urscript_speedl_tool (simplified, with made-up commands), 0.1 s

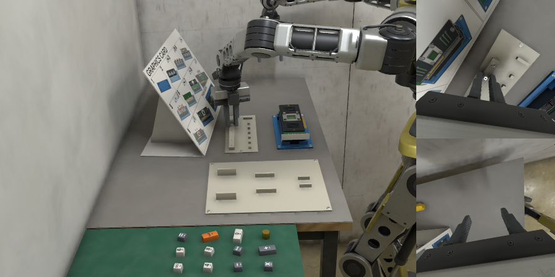R 184 601 1760, 0 100 0, 100 0 -4, 67. L 28 695 1441, 0 100 0, 97 0 23, 16. Base. Camera 722, -3 46 89, 100 7 0

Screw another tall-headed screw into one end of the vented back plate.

right: speedl(in_tool([0.000, 0.000, 0.000, 0.00, 0.00, 0.00]), a=5)
right: rq_move(101)
left: speedl(in_tool([0.000, 0.000, 0.000, 0.00, 0.00, 0.00]), a=5)
left: rq_move(255)
set_base([0.000, 0.000, 0.00])
